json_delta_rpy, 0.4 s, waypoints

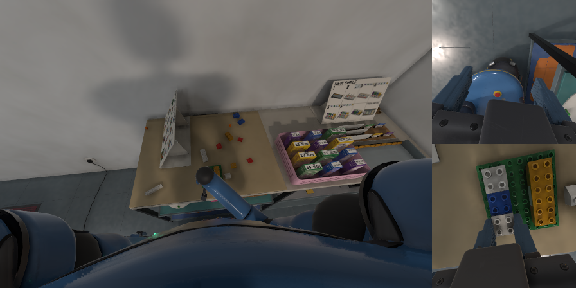R 375 13 900, 26 0 -97, 0 -100 0, 30. L 120 452 601, 0 0 -100, 98 -18 0, 94. Base. Camera 99 -8 1681, 54 -6 -84, -11 -99 0

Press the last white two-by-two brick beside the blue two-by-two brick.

{"right": {"position": {"x": 0.2, "y": 0.1, "z": -11.1}, "rotation": {"roll": -0.4, "pitch": 0.6, "yaw": -0.1}, "grip": 0.21}, "left": {"position": {"x": 0.3, "y": 0.2, "z": -0.2}}, "base": {"forward": -0.1, "left": -0.1, "turn_left": 0.0}}
